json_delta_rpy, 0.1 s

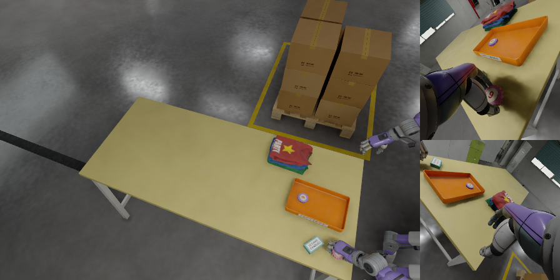R 421 -307 173, 0 0 -100, 94 34 0, 59, tips 15 10 125, 21 84 125, 4 84 126, -13 84 122. L 481 238 41, 0 0 -100, -87 50 0, 51, tips 15 -14 125, 21 -81 126, 4 -80 126, -12 -75 122. Base. Camera 852 757 1432, 27 -53 -80, -92 -38 -5

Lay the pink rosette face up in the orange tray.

{"left": {"position": {"x": 0.7, "y": -4.2, "z": 9.0}, "grip": 0.51}}
